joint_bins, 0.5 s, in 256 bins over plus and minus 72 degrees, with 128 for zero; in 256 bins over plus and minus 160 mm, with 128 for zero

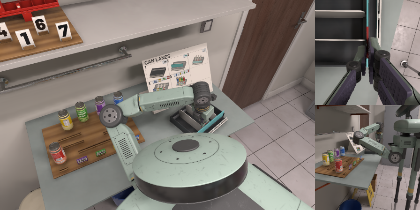R joints 7 111 59 116 69 91 -40, 328 -420 127, -2 -33 -94, -100 3 1, 2. Torso joints 581. Base. Camera 20 252 948, 47 -51 -72, -71 -71 4

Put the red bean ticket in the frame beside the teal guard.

158 126 148 101 144 124 131 0 128 128 128 128
